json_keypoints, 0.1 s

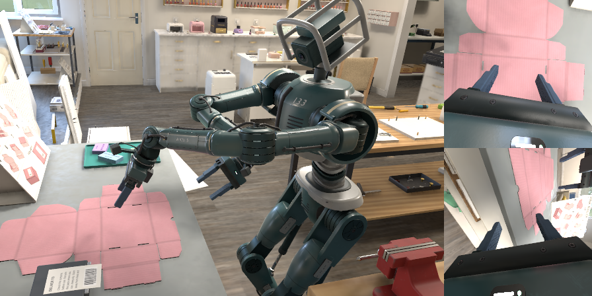R 393 17 72, 83 1 -56, 56 1 83, 73. L 669 74 110, 50 -8 -86, -15 -99 1, 79. Base. Camera 684 1080 688, -28 -88 -39, -96 28 5
{"right": {"points": [294.0, 15.6, 140.1, 366.9, 16.7, 34.0, 419.3, 17.3, 110.9]}, "left": {"points": [609.1, 84.1, 214.2, 661.2, 25.5, 110.7, 676.1, 123.4, 110.2]}, "base": [0.0, 0.0, 0.000]}

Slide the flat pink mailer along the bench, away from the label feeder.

{"right": {"points": [291.3, 14.3, 134.6, 365.6, 15.8, 29.6, 417.0, 16.1, 107.1]}, "left": {"points": [614.2, 82.9, 203.8, 669.9, 25.3, 101.7, 683.1, 123.4, 101.6]}, "base": [0.0, -0.1, 0.000]}
